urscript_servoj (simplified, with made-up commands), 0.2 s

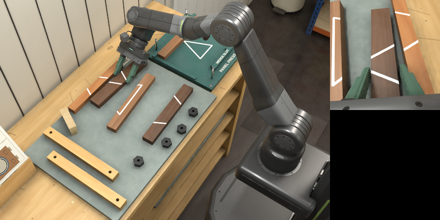R joints -3 45 58 45 76 -95, 671 140 38, 4 69 -72, 100 -5 0, 49. Torso joints 305. Base. Camera -26 854 1175, 34 -48 -81, -82 -58 0
servoj([-0.0549, 0.7886, 1.0052, 0.7822, 1.3347, -1.6546])
rq_move(141)
set_torso([0.305])
set_base([0.000, 0.000, 0.0000])

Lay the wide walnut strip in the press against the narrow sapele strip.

servoj([-0.0541, 0.7892, 1.0102, 0.7827, 1.3305, -1.6591])
